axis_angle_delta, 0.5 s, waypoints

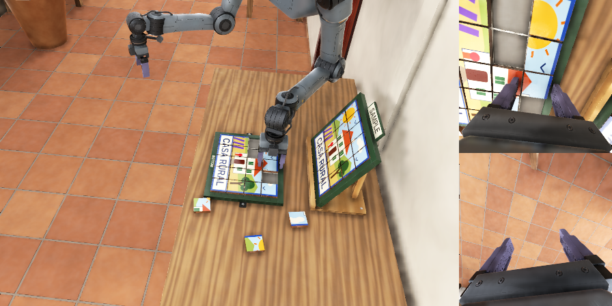R 539 -293 942, 0 0 -100, 0 100 0, 94. L 260 374 876, 0 0 -100, -86 50 0, 67. Base. Camera 817 1173 1873, -31 -64 -71, -91 41 3

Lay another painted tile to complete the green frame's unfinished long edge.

left position: 0.0 0.4 1.6; rotation: 0.05 -0.04 -1.00 1.0; gripper: 6.7
base: 0.0 0.0 0.0
